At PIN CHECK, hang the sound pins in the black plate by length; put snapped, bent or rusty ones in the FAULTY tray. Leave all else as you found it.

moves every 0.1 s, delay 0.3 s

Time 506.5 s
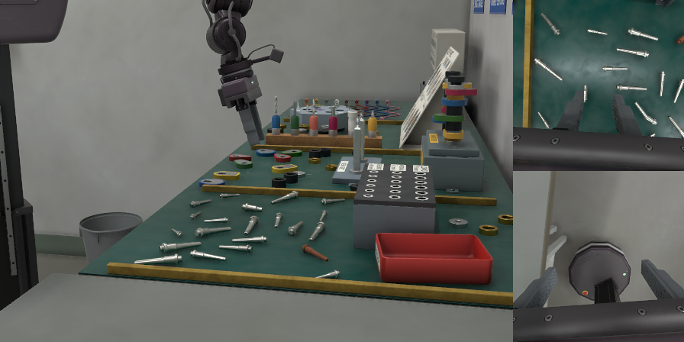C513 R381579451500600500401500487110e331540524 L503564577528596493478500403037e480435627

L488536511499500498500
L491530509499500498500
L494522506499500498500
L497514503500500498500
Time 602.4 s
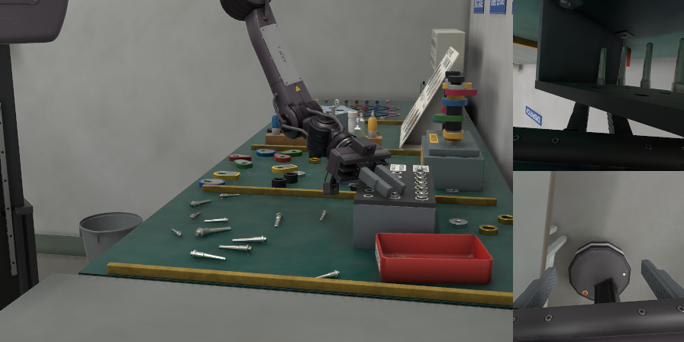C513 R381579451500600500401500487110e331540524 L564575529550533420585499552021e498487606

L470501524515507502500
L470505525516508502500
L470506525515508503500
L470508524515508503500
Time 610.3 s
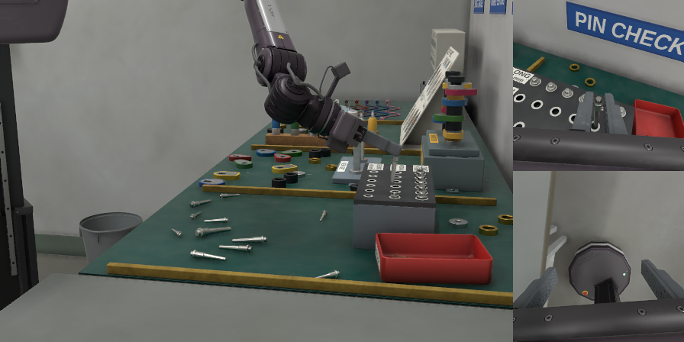C513 R381579451500600500401500487110e331540524 L567560539591541503505497400013e500479606

hold
L498500500501500499500
hold
L499501500500500500500
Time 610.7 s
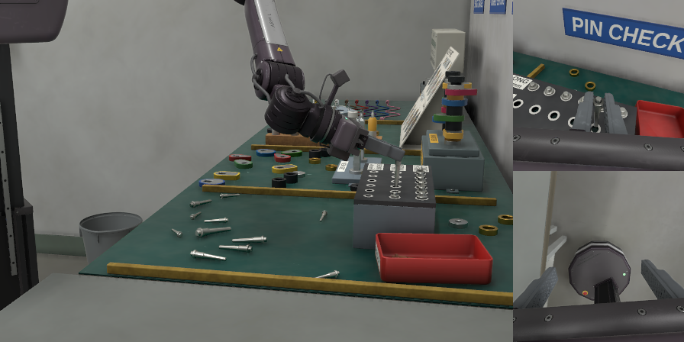C513 R381579451500600500401500487110e331540525 L568561539592538504504501400013e500481604

L498503501
L497508501
L497512500
L498515500
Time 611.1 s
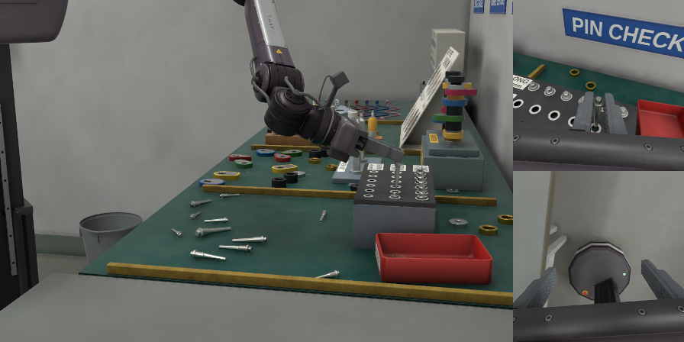C513 R381579451500600500401500487110e331540524 L568562539593538504504502400013e500482603

L498517500
L497517500
L497514500
L498511501
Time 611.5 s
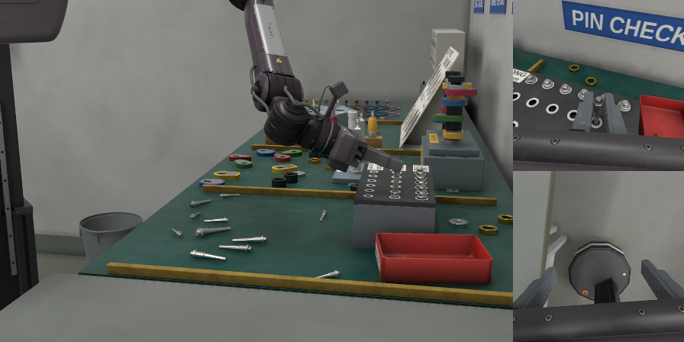C513 R381579451500600500401500487110e331540525 L567568539593538504504502400013e501485599

L498507501
L498503500500500500510
L498501500500500500508
hold
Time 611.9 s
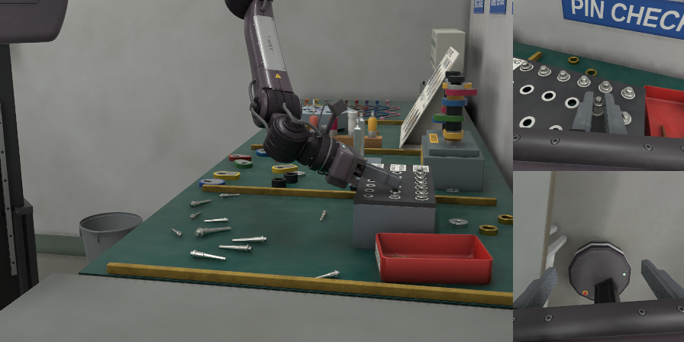C513 R381579451500600500401500487110e331540525 L567574539593538504504502400013e500488597

hold
hold
hold
L499498501
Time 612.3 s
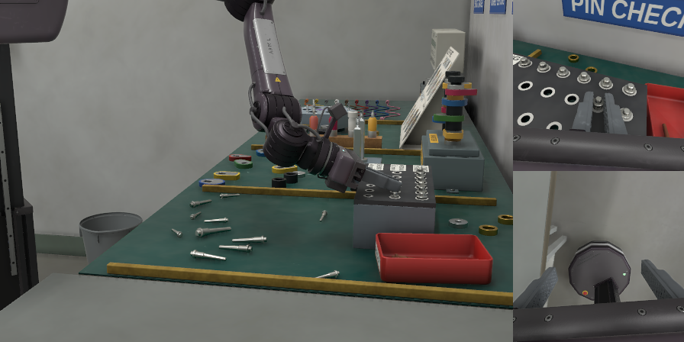C513 R381579451500600500401500487110e331540525 L567576539593538504504501400016e500489597

hold
hold
hold
hold
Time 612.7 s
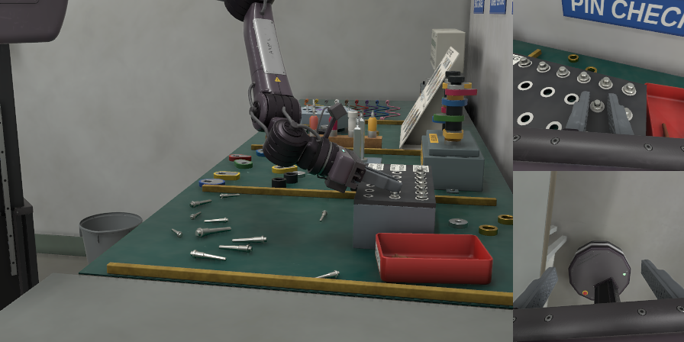C513 R381579451500600500401500487110e331540525 L567575539593538504504501400021e500489597

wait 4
L498498501
hold
hold
hold
L496495500500500505500
L491492500501501510500
L482491499501501514500
L471494498501501517509
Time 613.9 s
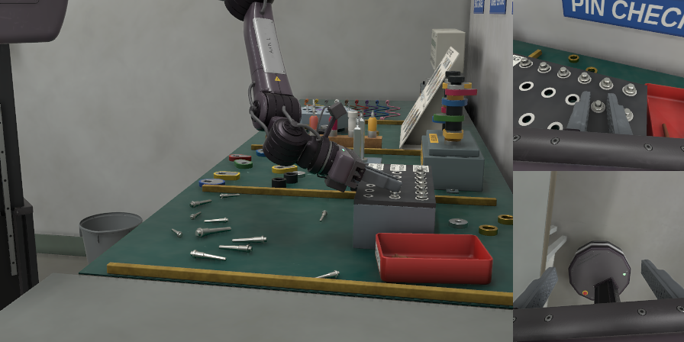C513 R381579451500600500401500487110e331540525 L566575539592539504503502400021e500488598

L464499497502502519500
L460503497502502519500
L458507497501502519500
L458510497501502519500
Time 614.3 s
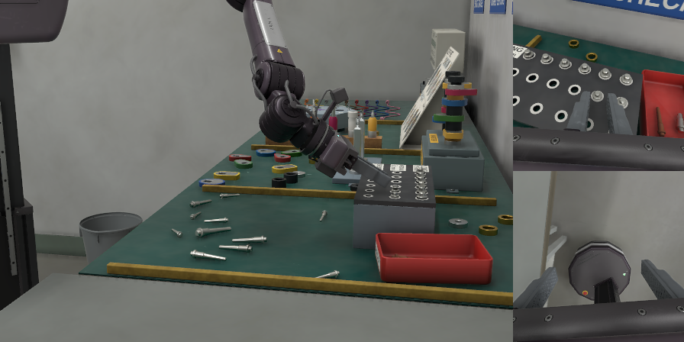C513 R381579451500600500401500487110e331540525 L559573538583556503501503400021e499484604

L458512497502502520500
L458512497501502520500
L458513497501502519500
L459515497501502519500
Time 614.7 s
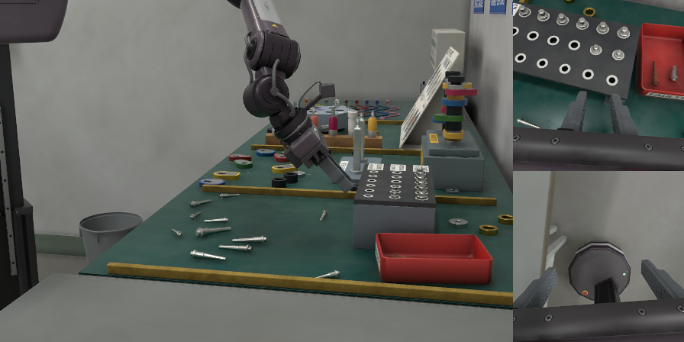C513 R381579451500600500401500487110e331540524 L542575537564577502496505400030e499484606

L460516496500502520500e501506492
L462517497500503519500e501505493
L466517497500503519500
L471516498500503518500
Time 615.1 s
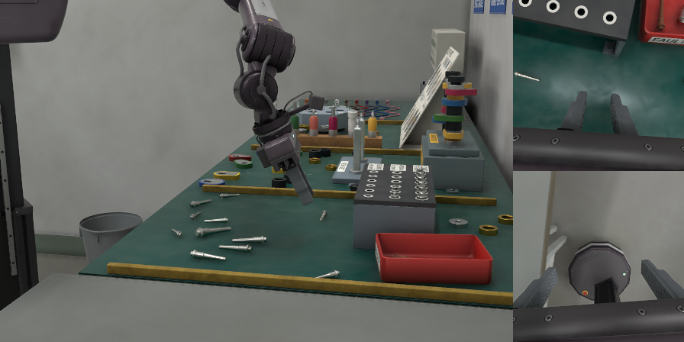C513 R381579451500600500401500487110e331540524 L524582536539592501491505401030e499486604

L479514499499502516500
L488511499499502512500
L494505500500501506500
L497500500500500502500
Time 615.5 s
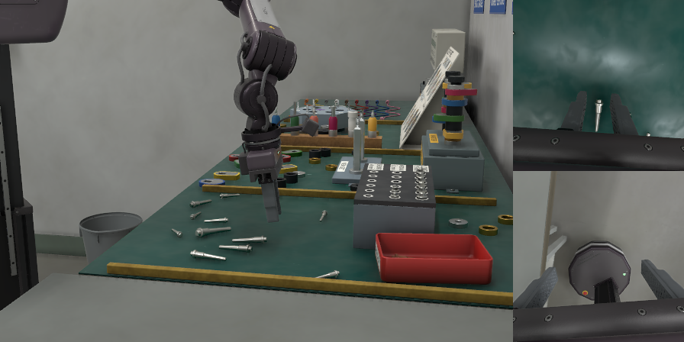C513 R381579451500600500401500487110e331540524 L510589534512599501486502401030e499489601

L499499500
hold
L499500501
L499505501
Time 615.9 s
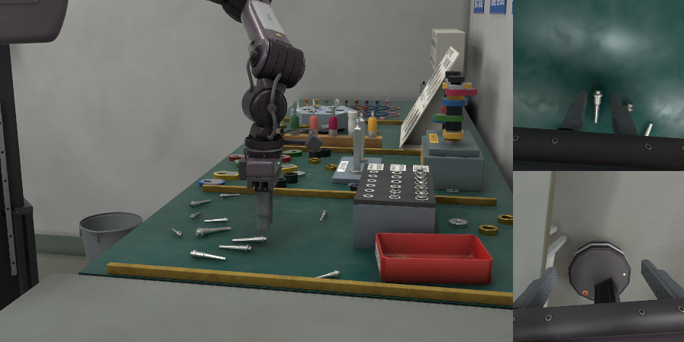C513 R381579451500600500401500487110e331540524 L507593534500600500484500401030e499490600

L499511501500499500500
L498513501
L499513500
L499509500
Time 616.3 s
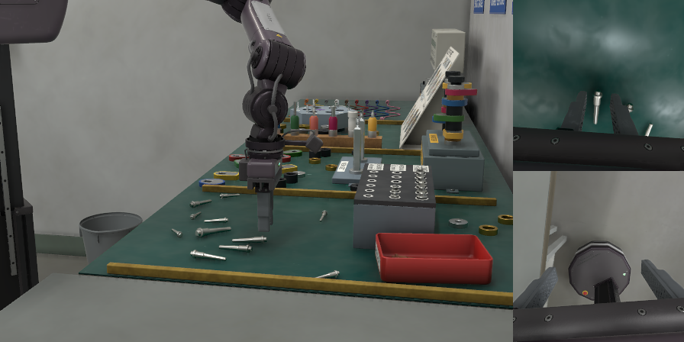C513 R381579451500600500401500487110e331540524 L507594534500600500484500401030e499491600

L499505500
L498502501
hold
hold
